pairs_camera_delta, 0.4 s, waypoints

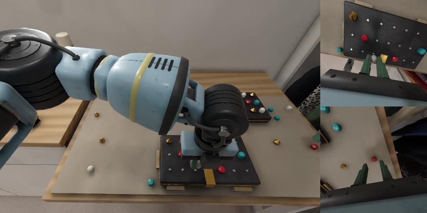R 534 105 472, -1 70 72, 98 14 -12, 34. L 102 154 392, 0 70 72, 100 1 -1, 18. Base. Head 0 46. Camera 478, 0 -70 -72

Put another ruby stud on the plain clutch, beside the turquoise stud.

R: position x=+2 y=+19 z=+19 rotation rx=+0.1 ry=-0.2 rz=-0.5 | L: position x=+0 y=+18 z=+17 rotation rx=-0.2 ry=+0.3 rz=-0.1 grip=-18 | base forward=-1 left=+0 turn_left=+0.0
